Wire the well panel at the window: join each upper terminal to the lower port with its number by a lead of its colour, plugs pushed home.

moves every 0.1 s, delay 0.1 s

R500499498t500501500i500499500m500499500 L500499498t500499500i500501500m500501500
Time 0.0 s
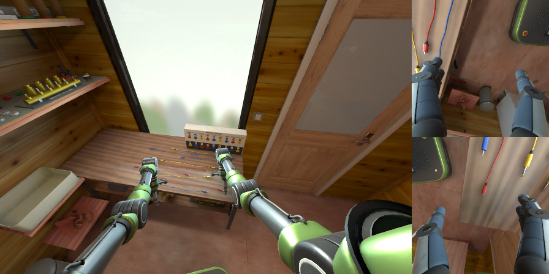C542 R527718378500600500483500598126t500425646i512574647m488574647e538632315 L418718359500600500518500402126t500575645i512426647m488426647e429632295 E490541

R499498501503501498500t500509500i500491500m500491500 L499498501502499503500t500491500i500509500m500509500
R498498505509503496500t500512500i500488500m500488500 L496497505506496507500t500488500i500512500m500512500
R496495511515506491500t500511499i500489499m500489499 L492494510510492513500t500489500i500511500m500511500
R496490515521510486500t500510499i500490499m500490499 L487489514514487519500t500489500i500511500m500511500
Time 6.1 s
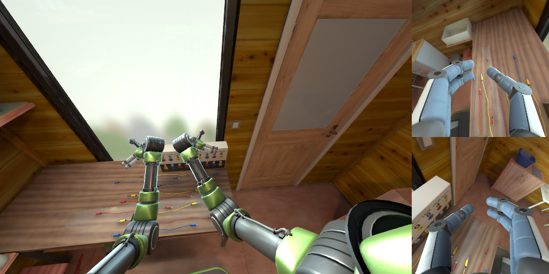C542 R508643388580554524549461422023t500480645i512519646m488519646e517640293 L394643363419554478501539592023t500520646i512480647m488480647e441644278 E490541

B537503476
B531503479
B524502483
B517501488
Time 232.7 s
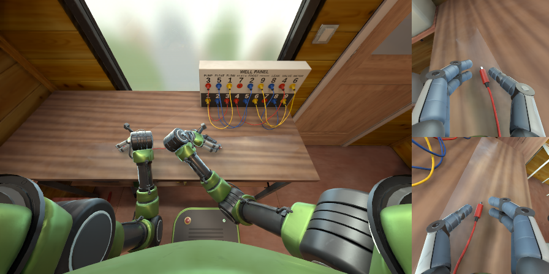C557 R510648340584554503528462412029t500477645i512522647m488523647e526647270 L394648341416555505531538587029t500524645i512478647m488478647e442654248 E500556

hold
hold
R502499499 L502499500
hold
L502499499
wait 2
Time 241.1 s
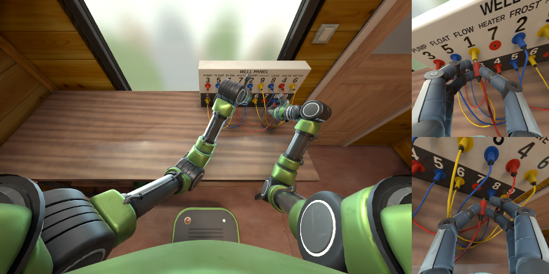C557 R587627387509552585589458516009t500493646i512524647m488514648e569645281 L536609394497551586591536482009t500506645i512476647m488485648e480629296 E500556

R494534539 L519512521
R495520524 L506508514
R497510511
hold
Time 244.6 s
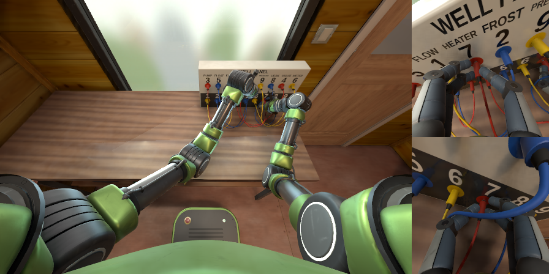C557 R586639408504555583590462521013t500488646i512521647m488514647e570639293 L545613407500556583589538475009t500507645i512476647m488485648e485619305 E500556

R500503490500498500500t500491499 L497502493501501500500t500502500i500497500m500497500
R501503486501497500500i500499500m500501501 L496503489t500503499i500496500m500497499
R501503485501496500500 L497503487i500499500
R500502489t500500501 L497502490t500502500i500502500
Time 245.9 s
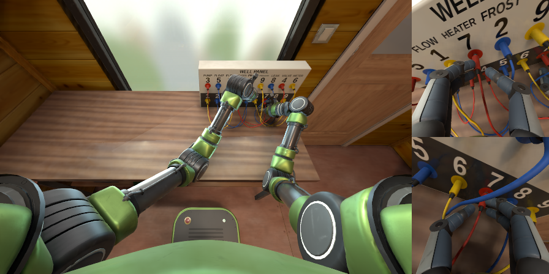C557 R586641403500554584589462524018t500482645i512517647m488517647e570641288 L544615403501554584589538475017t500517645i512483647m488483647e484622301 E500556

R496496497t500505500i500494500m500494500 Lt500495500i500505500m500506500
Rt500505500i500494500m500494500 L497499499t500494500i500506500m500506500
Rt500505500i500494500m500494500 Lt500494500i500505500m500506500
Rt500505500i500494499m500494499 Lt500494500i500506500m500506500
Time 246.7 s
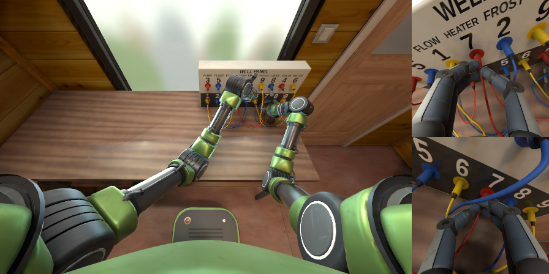C557 R585640403501555584589462524000t500489646i512503647m488507648e570641288 L543614403501554584589538475000t500508645i512491647m488493647e483623302 E500556

R501499511t500513495i500495497m500491495 L503497510t500478488i500520491m500519491
R500499519t500521490i500489494m500485492 L502498517t500478488m500520490
R499499519t500526486i500485492m500480490 L500498518t500481489
Rt500523487i500488493
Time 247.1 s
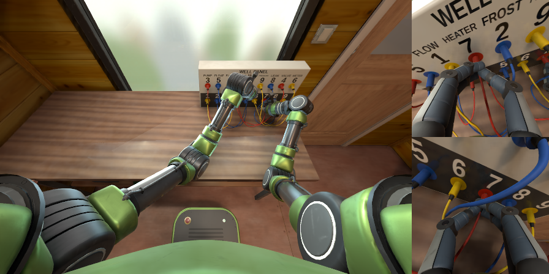C557 R586640406501555583590462524000t500494644i512498644m488506646e571640291 L544614406500555583589538475000t500504643i512499644m488492647e484621304 E500556

R498498513
R498498511 L499499512
R498498506 L499499507
R498498501 L499499502
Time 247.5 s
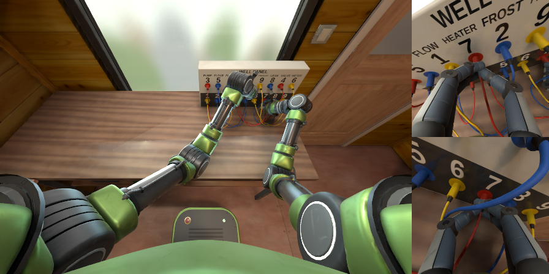C556 R586641407501556583590463524000t500494644i512497643m488506646e571640293 L544614407499556583589538475000t500504643i512500644m488492647e484620306 E500556

R498498498 L499499499
R498498496 L499499497
L498499497
hold
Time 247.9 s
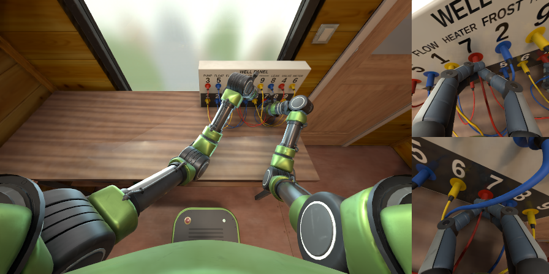C557 R586641404501555583589462524000t500495644i512498643m488506647e571640290 L544614405500555584589538475000t500504643i512499644m488492647e484621303 E500556

R498497498
hold
Lt500483491i500509495m500520490
Lt500489495i500505498m500515493
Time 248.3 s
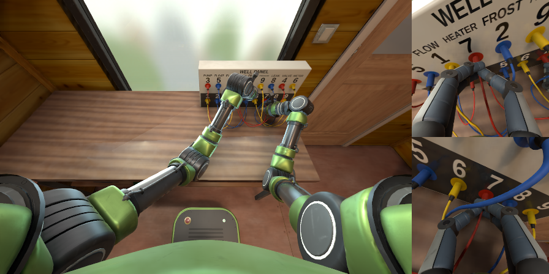C557 R586641404501555584589462524000t500495644i512498644m488506647e570641289 L544614404500555584589538475000t500504643i512499644m488492648e484621302 E500556

Lt500493497i500502499m500512495
Li500502499
Rt500519489 L499498497t500492497
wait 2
Lt500490495i500505498m500514494
Lt500488494i500507497m500516493
Lt500486492i500509496m500518492
Lt500484491i500510495m500520491
Rt500515492i500494496m500484492 Lt500488493i500506496m500515492
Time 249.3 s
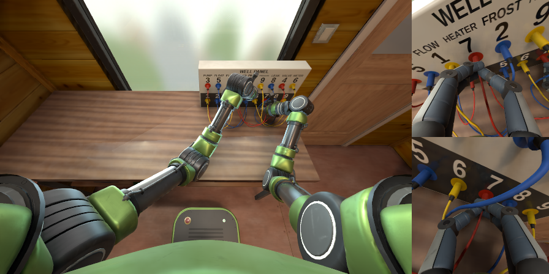C557 R586640403501554584589462524000t500495644i512498644m488506647e570641289 L544614404501554584589538475000t500504644i512498644m488491648e484622302 E500556

Rt500496499i500512502m500503498 Lt500506499i500489501m500498497
Rt500475502i500532503m500519500 Lt500525502i500471503m500478499
Rt500472502i500537503m500524500 Lt500531503i500466503
Rt500472502i500533502m500526500 Lt500528501i500474501m500475500
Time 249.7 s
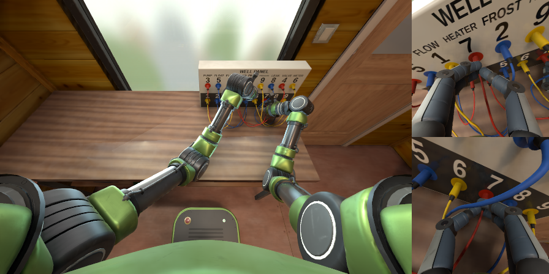C557 R586640403500554584589462524004t500488644i512508644m488512647e570641289 L544614404501554584589538475007t500512644i512488645m488486647e484622302 E500556

Rt500485500i500516500m500518499 Lt500515500m500486500
Rt500492500i500506500m500509500 Lm500492499
Rt500495500i500501500m500503500
hold
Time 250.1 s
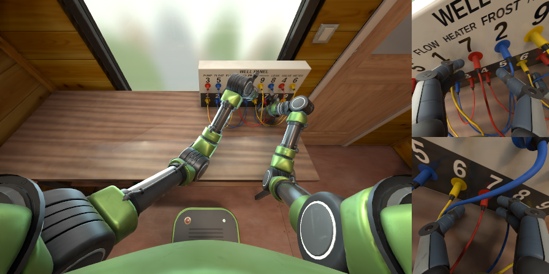C557 R586640404500554584589462524058t500463646i512538647m488537647e571641289 L544614404501554584589538475058t500538646i512463647m488463647e484622302 E500556

hold
R499499498 L499499497
R499499496 L499499495
R499495490 L499497492
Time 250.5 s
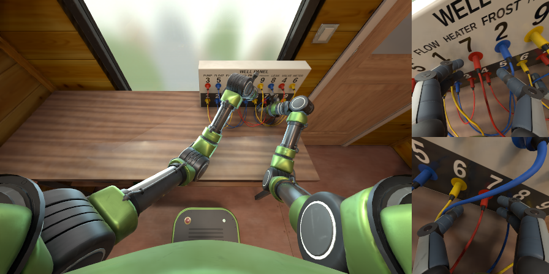C557 R586640403500554584589462524060t500460646i512538647m488538647e571641289 L544614403501554584589538475059t500539646i512463647m488462646e484622302 E500556

R500488482t500499499 L498493488
R501477470500501501500 L497488483
R503465458500502501500 L496483476500499500500
R504456448501504500500t500501500 L495481469500497501500
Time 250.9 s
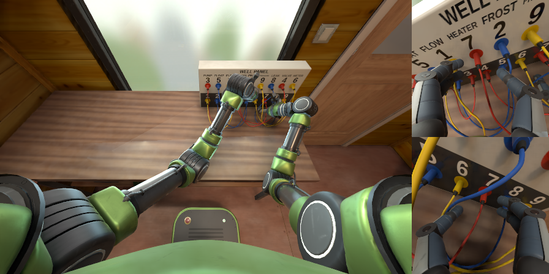C557 R586636397501554584590463524061t500460645i512538647m488538647e570642287 L544612400501554584589538475059t500539646i512463647m488462646e484623301 E500556

R505451441501508498500 L493481462500495501500
R507453439502514497500 L489486455499489502500
R509460440502522497500t500501501 L484494448499483502500
R515474444501528498500 L480503443498476502500
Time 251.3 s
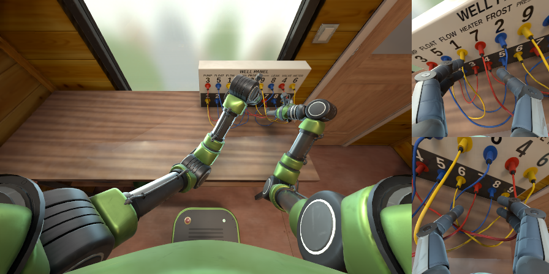C557 R588622379510553584591461514060t500461645i512538647m488537647e570645281 L541607388494555584590539481059t500539646i512463647m488462646e485625296 E500556

R521490448500532501500 L476512438498470502500
R526504452499531502500 L473515436499468502500
R528511454499527503500 L472517434501468501500
R525512458499520502500 L474514438502473499500
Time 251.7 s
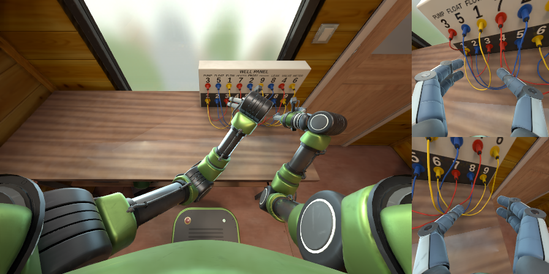C557 R596618363537553576591461483059t500461646i512538647m488537647e566649272 L534610369468556577591541508059t500539646i512463647m488462646e488631286 E500556

R518508464499513501500 L480510447503480498500
R511504474499508500500 L486506462503488498500
L492503478
hold
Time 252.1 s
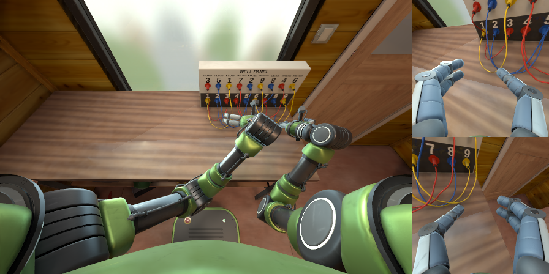C557 R602621352547555569588462470059t500461646i512538647m488537647e563652264 L527613353454554570588539528059t500539646i512463647m488462646e487637276 E500556

hold
hold
hold
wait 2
R499499499 L500500500
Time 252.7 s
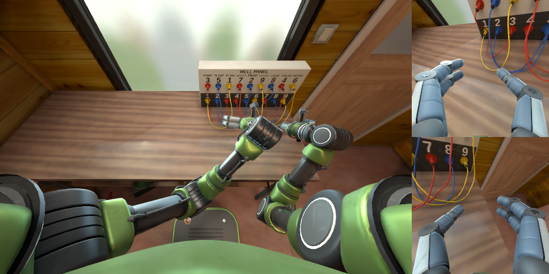C557 R603621352548555569587462470059t500461646i512538647m488537647e563652263 L527614352453554570588539529059t500539646i512463647m488462646e486638274 E500556

L500500501
hold
hold
hold
hold
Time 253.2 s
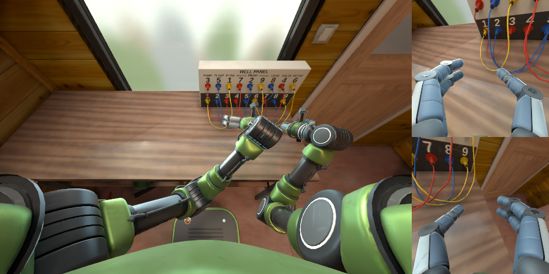C557 R603621351548555569587462470059t500461646i512538647m488537647e563652263 L527614352453554570587539529059t500539646i512463647m488462646e486638274 E500556

hold
hold
hold
hold
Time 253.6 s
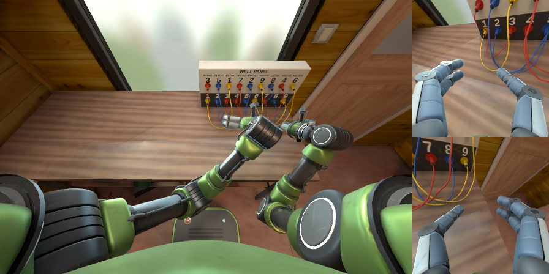C557 R603621351548555569587462470059t500461646i512538647m488537647e563652263 L527614352453554570588539529059t500539646i512463647m488462646e486638274 E500556

hold
hold
hold
hold
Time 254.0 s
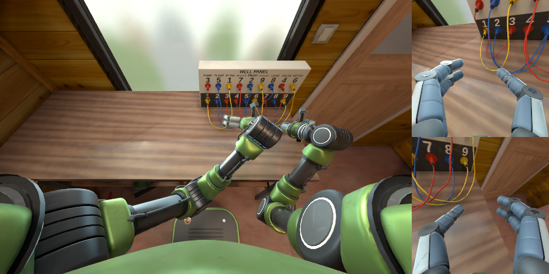C557 R603621351548555569587462470059t500461646i512538647m488537647e563652263 L527614352453554570588539529059t500539646i512463647m488462646e486638274 E500556

done
